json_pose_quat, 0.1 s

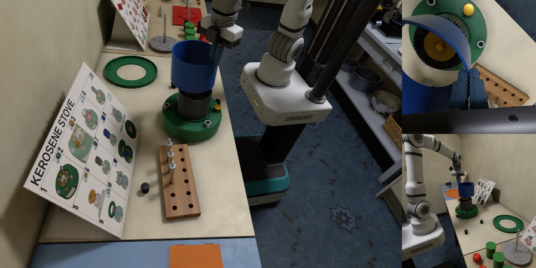R 431 208 307, 1 0 -100, -59 80 -1, 2. Base. Camera 683 845 722, -25 -63 -73, -96 23 13
{"arm": {"position": [0.431, 0.208, 0.307], "rotation": [0.002, -0.312, 0.950, -0.002], "gripper": 0.002}, "base": [0.000, 0.000, 0.000]}

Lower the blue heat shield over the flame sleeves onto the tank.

{"arm": {"position": [0.420, 0.214, 0.295], "rotation": [0.001, -0.313, 0.950, -0.003], "gripper": 0.000}}
